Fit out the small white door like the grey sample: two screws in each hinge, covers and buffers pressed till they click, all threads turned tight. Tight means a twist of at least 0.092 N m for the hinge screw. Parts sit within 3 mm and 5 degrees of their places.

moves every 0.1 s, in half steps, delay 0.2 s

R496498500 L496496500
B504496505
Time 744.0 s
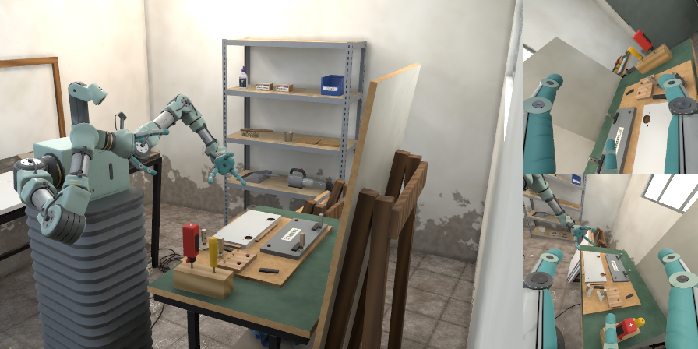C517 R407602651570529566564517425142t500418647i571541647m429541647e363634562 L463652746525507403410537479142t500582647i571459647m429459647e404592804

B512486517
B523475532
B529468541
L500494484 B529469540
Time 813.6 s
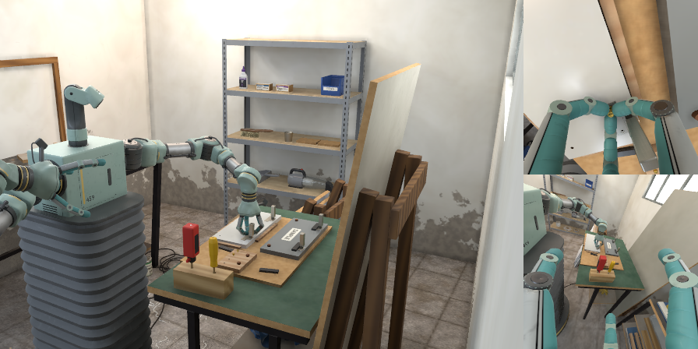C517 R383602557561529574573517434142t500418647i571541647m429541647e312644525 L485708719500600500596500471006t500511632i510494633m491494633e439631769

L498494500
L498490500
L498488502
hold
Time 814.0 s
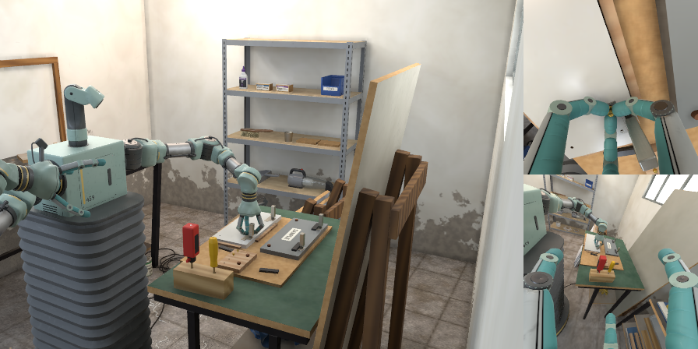C517 R383602557561529574573517434142t500418647i571541647m429541647e312644525 L485708718500600500596500471006t500511632i510494633m491494633e439631769

hold
Li498501498
hold
hold
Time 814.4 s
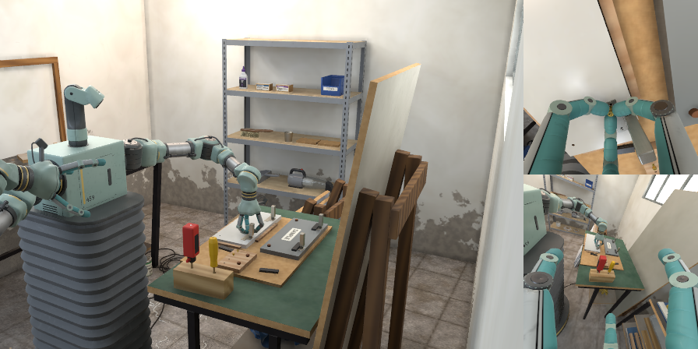C517 R383602557561529574573517434142t500418647i571541647m429541647e312644525 L485707719500600500596500471006t500511632i510494633m491494633e439630769

Lt500500501m502501499
hold
hold
L498500500
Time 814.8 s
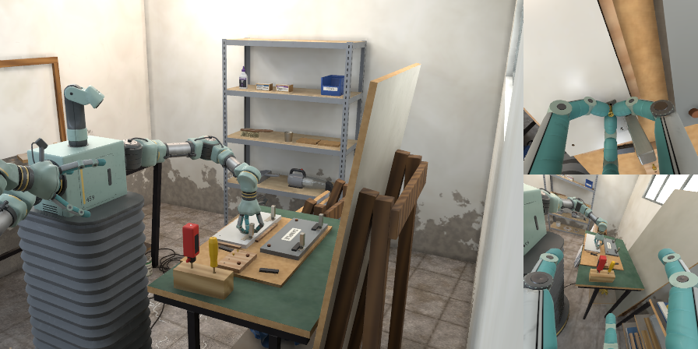C517 R383602557561529574573517434142t500418647i571541647m429541647e312644525 L485707719500600500596500471006t500512633i509495632m491494633e439630769

hold
L498504500
L496504499
L496504499
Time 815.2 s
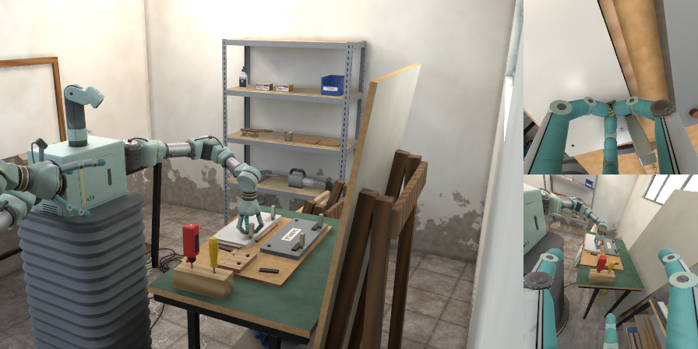C517 R383602557561529574573517434142t500418647i571541647m429541647e312644525 L485707718500600500596500471006t500512633i509495632m491495633e439630769

L498502500
L498502500t500498499i499500500
hold
hold
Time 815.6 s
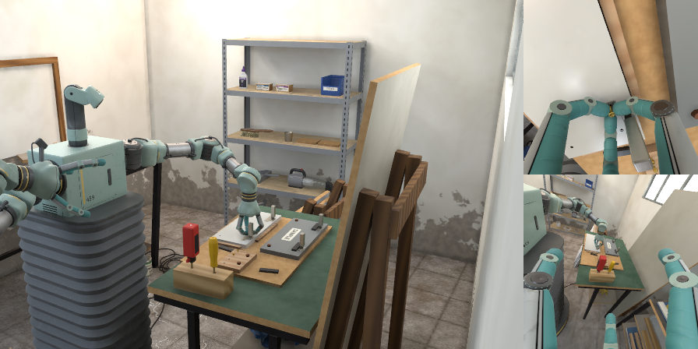C517 R383602557561529574573517434142t500418647i571541647m429541647e312644525 L485708718500600500596500471006t500512633i509495632m491495633e439631769

hold
L497498504
L499500504
hold
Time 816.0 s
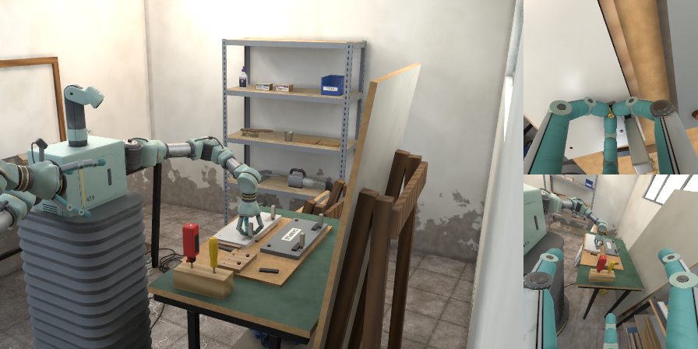C517 R383602557561529574573517434142t500418647i571541647m429541647e312644525 L485709718500600500596500471006t500511633i509494632m491494633e439631769

L500500502i498501499m501501499
L498500500m501501499
hold
Li499501500
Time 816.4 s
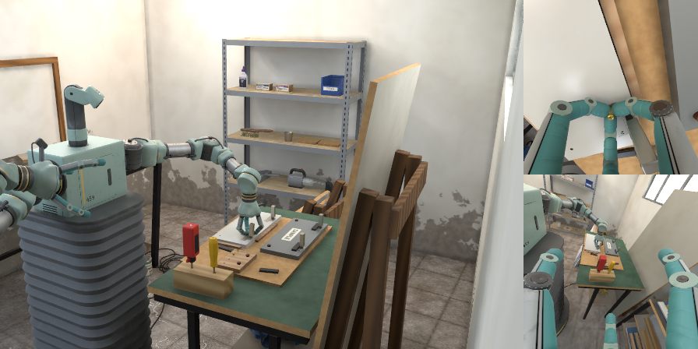C517 R383602557561529574573517434142t500418647i571541647m429541647e312644525 L485709719500600500596500471003t500511632i508495632m492495632e439631769

hold
Lt500499499
hold
hold
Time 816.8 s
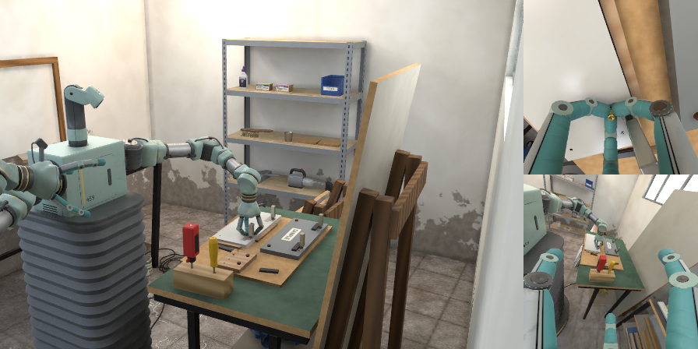C517 R383602557561529574573517434142t500418647i571541647m429541647e312644525 L485709718500600500596500471003t500511632i508495632m493496632e439631769

L498494502t500499500
L498492502
L498490502
L498488500i499501499m501501500
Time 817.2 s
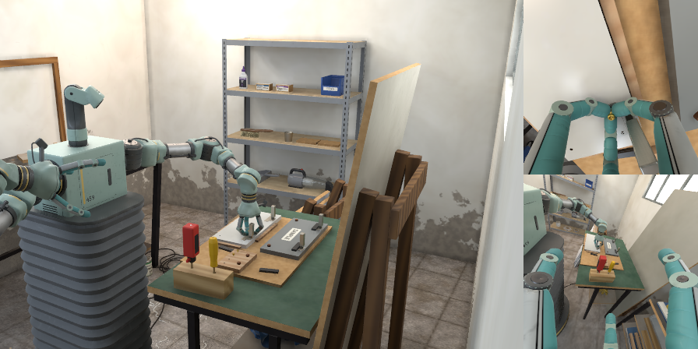C517 R383602557561529574573517434142t500418647i571541647m429541647e312644525 L485709719500600500596500471003t500510632i508495632m493496632e439631769

hold
hold
hold
hold
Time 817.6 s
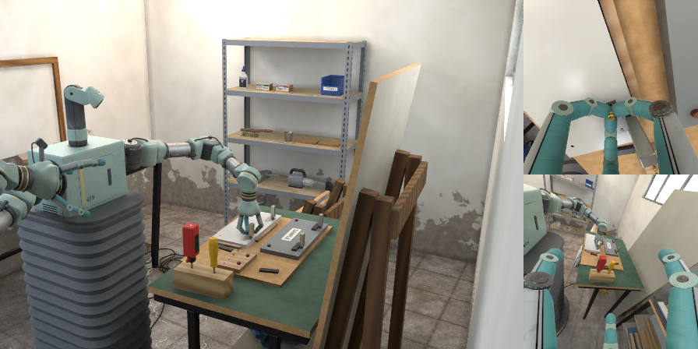C517 R383602557561529574573517434142t500418647i571541647m429541647e312644525 L485708718500600500596500471002t500510632i508495632m493496632e439631769

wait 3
L500500502
hold
L500502502
L500504502
hold
L500502502
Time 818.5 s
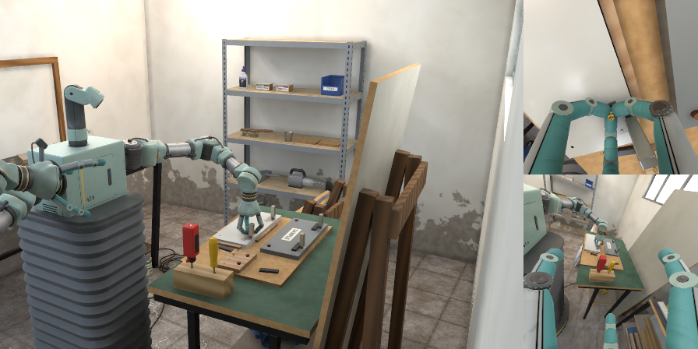C517 R383602557561529574573517434142t500418647i571541647m429541647e312644525 L485708719500600500596500471002t500510632i508495632m493496632e439631769

hold
hold
hold
hold
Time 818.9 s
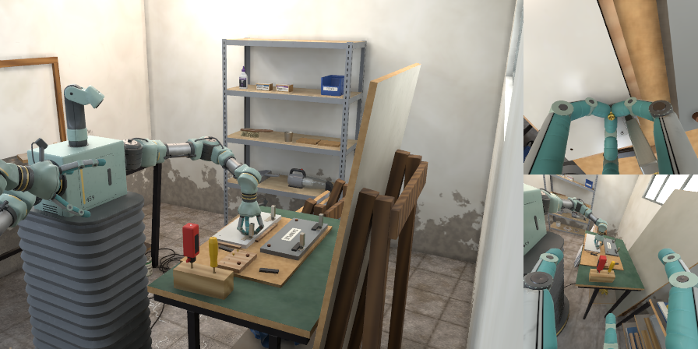C517 R383602557561529574573517434142t500418647i571541647m429541647e312644525 L485709719500600500596500471002t500510632i508495632m493496632e439631769

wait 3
Li499500500
Lt500502500i501499500m499499500
Lt500503500i503498500m497498500
Lt500503500
Lm497498500
hold
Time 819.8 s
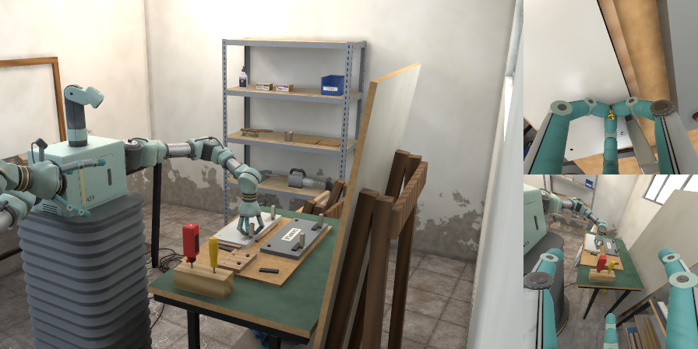C517 R383602557561529574573517434142t500418647i571541647m429541647e312644525 L485709719500600500596500471007t500513632i510494632m491495632e439631769

Li501500501m498499501
hold
hold
hold
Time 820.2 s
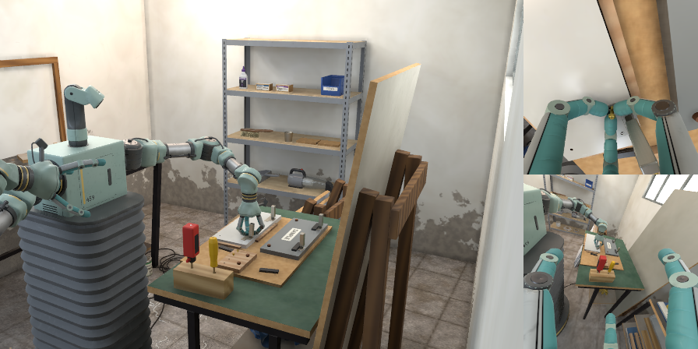C517 R383602557561529574573517434142t500418647i571541647m429541647e312644525 L485709719500600500596500471010t500513632i511493632m489493632e439631769

hold
hold
hold
hold
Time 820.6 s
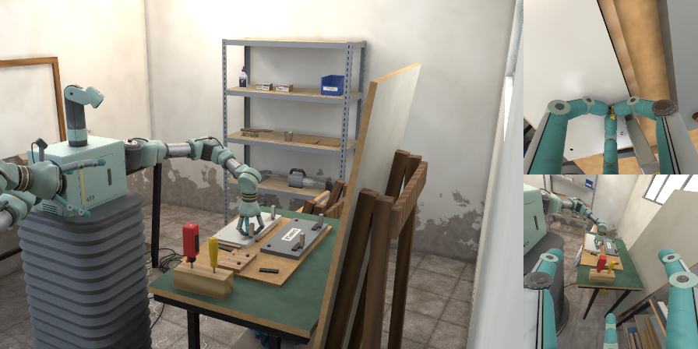C517 R383602557561529574573517434142t500418647i571541647m429541647e312644525 L485709719500600500596500471010t500513632i511493633m489493633e439631769

Lt500495500i496503500m504503500
hold
Lt500495500i495503500m505503500
Lt500501500i499500500m505502500
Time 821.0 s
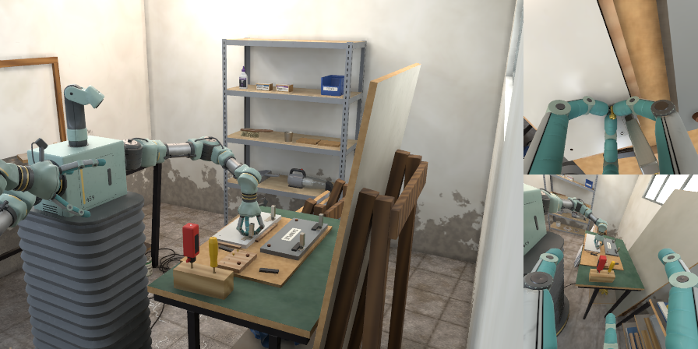C517 R383602557561529574573517434142t500418647i571541647m429541647e312644525 L485709719500600500596500471005t500510632i509495633m491495633e439631769

Lt500499499i498501498m502501498
hold
hold
hold
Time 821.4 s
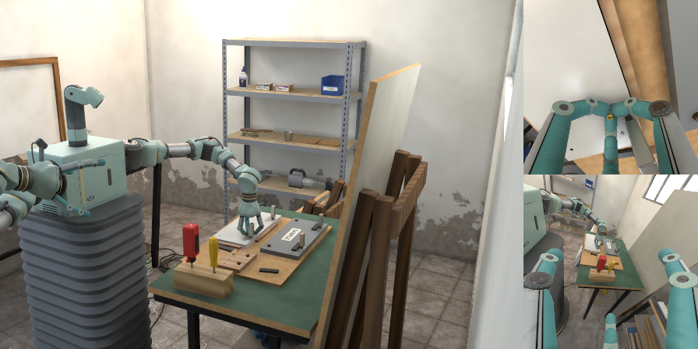C517 R383602557561529574573517434142t500418647i571541647m429541647e312644525 L485709719500600500596500471002t500509632i508496633m493496632e439631769

L498496502
L495494503
L492494511
L489494516
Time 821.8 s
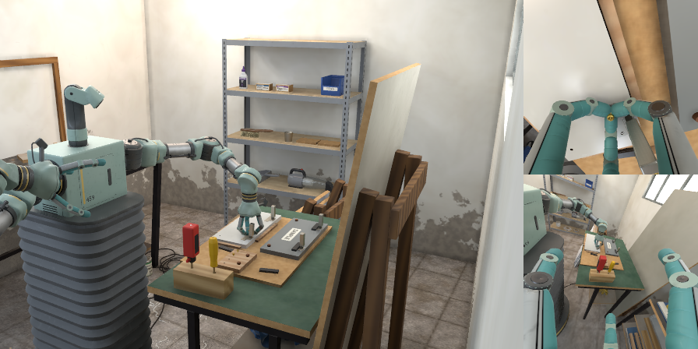C517 R383602557561529574573517434142t500418647i571541647m429541647e312644525 L485709719500600500596500471001t500509632i508496632m492496632e439631769

L486496522
L484498523
L486500522
L487502518
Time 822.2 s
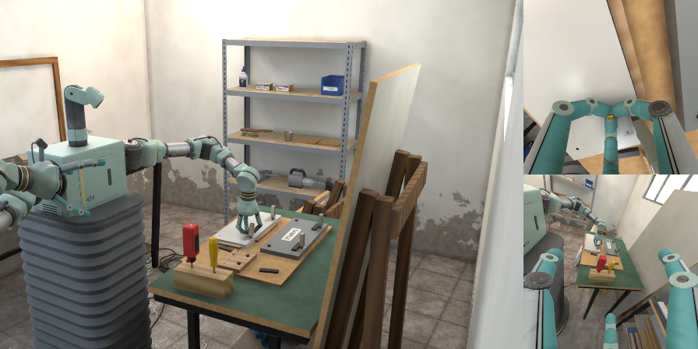C517 R383602557561529574573517434142t500418647i571541647m429541647e312644525 L483708722500600500596500471001t500509632i508496632m492496632e436630772

L492504513
L495504507
L498504502
hold
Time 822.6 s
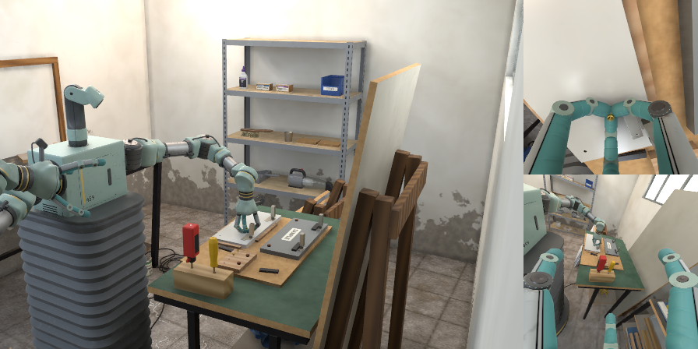C517 R383602557561529574573517434142t500418647i571541647m429541647e312644525 L482709724500600500596500471001t500509632i508496632m492496632e435630773

L498500500
hold
hold
Lm501500500
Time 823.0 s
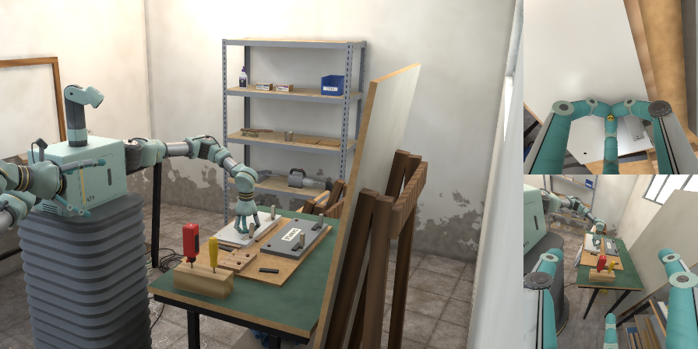C517 R383602557561529574573517434142t500418647i571541647m429541647e312644525 L482710724500600500596500471001t500509632i508496632m492496632e435631773

Li499500500
Lt500501500i501500500m499500500
Lt500503500i502499500m498499500
Lt500504500i503498500m497498500
hold
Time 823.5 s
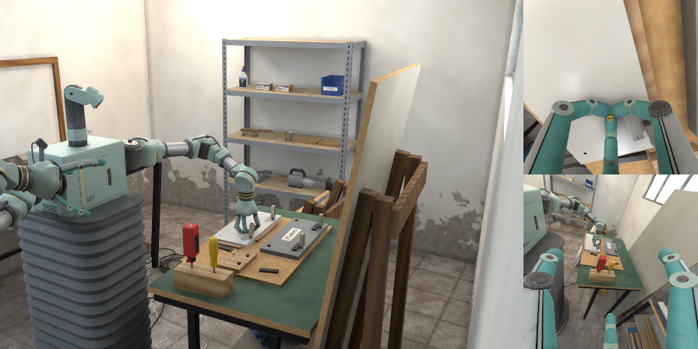C517 R383602557561529574573517434142t500418647i571541647m429541647e312644525 L482710724500600500596500471002t500509632i508495632m492496632e435631773

Lt500501500
hold
hold
hold
hold
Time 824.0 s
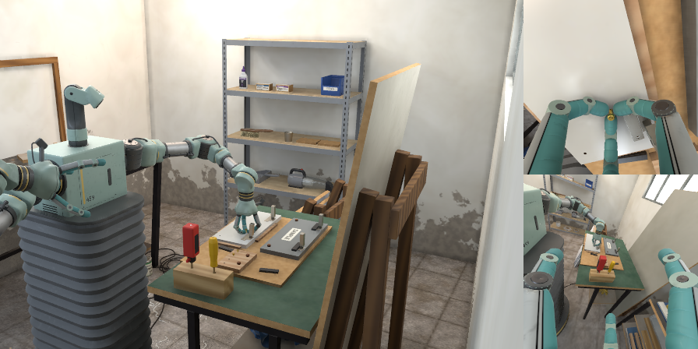C517 R383602557561529574573517434142t500418647i571541647m429541647e312644525 L482710724500600500596500471009t500512632i511494632m490494632e435631773

hold
Li501500500
hold
L498496500
L498494500
L498492500
L498490500m499500500
L498490502t500501500m499499500
L498490502
hold
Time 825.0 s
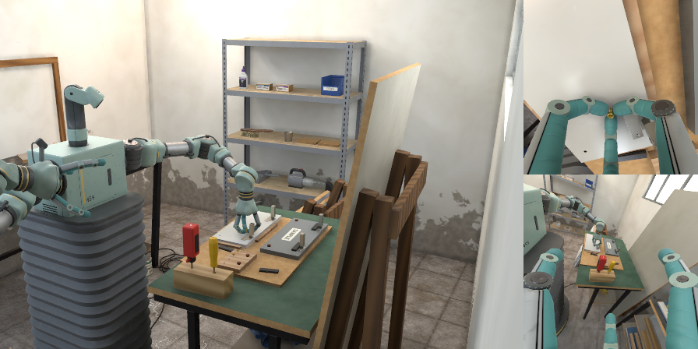C517 R383602557561529574573517434142t500418647i571541647m429541647e312644525 L482709724500600500596500471009t500513632i511494632m489494632e435630773

hold
L500496500
hold
hold
hold
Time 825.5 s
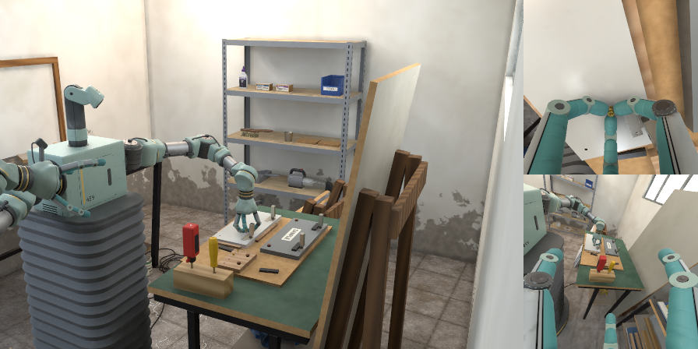C517 R383602557561529574573517434142t500418647i571541647m429541647e312644525 L482708724500600500596500471010t500513632i511494632m489493632e435630773

Lt500495500i496502500m504502500
hold
Lm504502500
L498498502t500500499i499501499m501501499
